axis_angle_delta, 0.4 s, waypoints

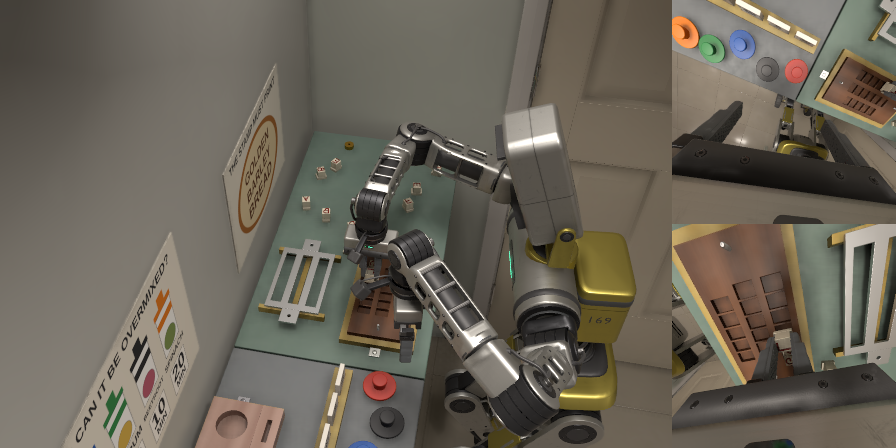R 405 -53 72, 0 0 -100, 99 -11 0, 19. L 325 229 243, 0 0 -100, 7 -100 0, 110. Base. Camera 345 1084 1382, 8 -70 -71, -99 -10 -2

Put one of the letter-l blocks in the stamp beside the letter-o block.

right position: 0.1 0.0 -2.4; gripper: 0.0
left position: 0.0 0.0 0.0
base: 0.0 0.0 0.0
